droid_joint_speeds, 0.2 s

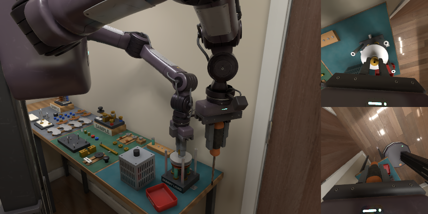R joints 116 53 -127 115 -69 7 -122, 431 -250 334, 0 0 -100, -100 -1 0, 29. L joints 71 12 -105 75 -67 -13 -22, 455 26 146, 0 0 -100, 9 -100 0, 23. Torso joints 943. Base. Camera 116 -721 647, 30 88 -36, 94 -33 -1

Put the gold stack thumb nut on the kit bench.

[0.00, 0.00, 0.00, 0.00, 0.00, 0.00, 0.00, 1.00, -0.27, 0.06, 0.43, -0.08, -0.23, -0.27, 1.70, 1.00, 0.000, 0.000, 0.000, 0.00]
